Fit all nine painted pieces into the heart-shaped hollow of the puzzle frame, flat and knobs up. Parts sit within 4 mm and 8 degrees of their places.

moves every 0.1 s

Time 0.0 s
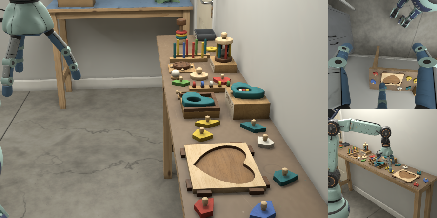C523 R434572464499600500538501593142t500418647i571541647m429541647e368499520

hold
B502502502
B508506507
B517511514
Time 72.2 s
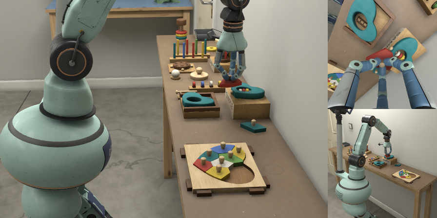C523 R552618587500600501597500526007t500488645i509506645m490506644e479511571

R498500437499471500500
R498500437499471500500
R498500436499471500500
R498500436499471500500
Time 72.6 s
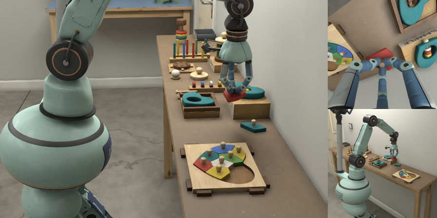C523 R551618559500600501577500564007t500488645i509506645m490506644e477509562

R498500437499471499500
R498500437499471499500
R498500436499470500500
R498500436499470500500
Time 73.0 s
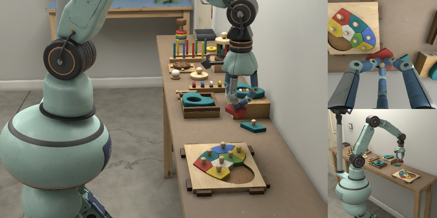C523 R550618532500600501542499591007t500488645i509506645m490506644e477510554

R498501436499470500500
R499505436498471500500
R499513438498471500500
R499532446499473500500
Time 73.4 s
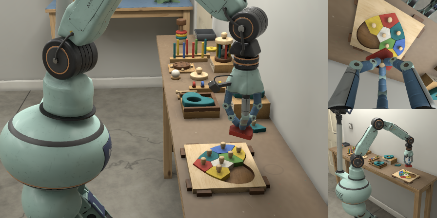C523 R549622505500600501500499600007t500488645i509506645m490506644e482514543

R499549456499476500500
R500545472499483499500
R500529487499492499500
R500514497499497500500
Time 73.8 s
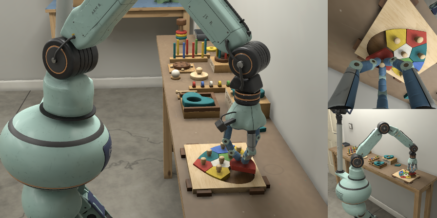C523 R548638494500600501480499598007t500488645i509506645m490506644e489523534

R500505500
hold
hold
R500501501
R500503502
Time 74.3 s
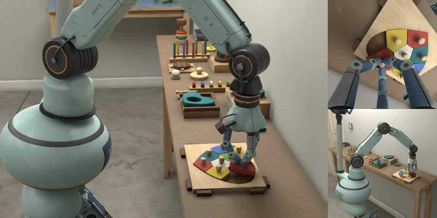C523 R548639494500600500479500598007t500488645i509506645m490506644e490523533

R500504502
R500504501
R499504500
R498503501
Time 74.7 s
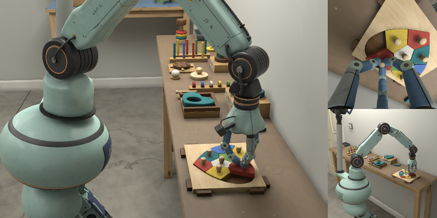C523 R548641495500600500479500598007t500488645i509506645m490506644e491524533

hold
R499501501
R499502501
R499504501
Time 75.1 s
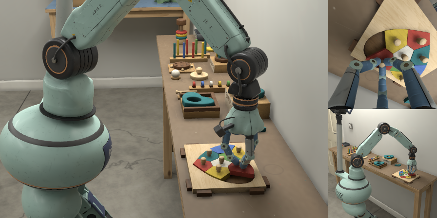C523 R548641495500600500479500598007t500488645i509506645m490506644e491524533

R500505500
R500505500
R501504501
hold
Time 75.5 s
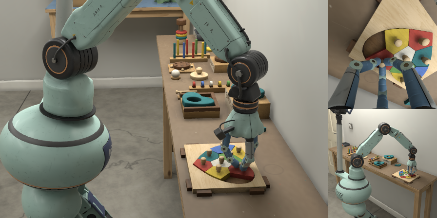C523 R548643495500600500479500598007t500488645i509506645m490506644e491525533

R500500500
hold
hold
Rt500512494i486490491m514491491
Rt500499500i499500500m501500500
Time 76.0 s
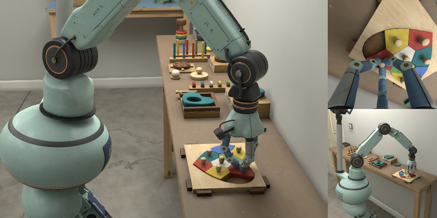C523 R548643495500600500479500598007t500488645i509506645m490506644e491525533

Rt500498500i502501500m498501500
Rt500496500i503502500m497502500
Rt500494500i506503500m495503500
Rt500493501i508504501m493504501
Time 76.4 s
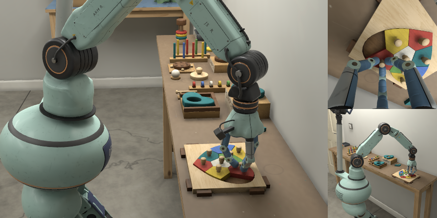C523 R548643495500600500479500598016t500483645i513508645m487508645e491525533

Rt500496501i506503501m495503501
hold
hold
Rm499500501
Rt500499500
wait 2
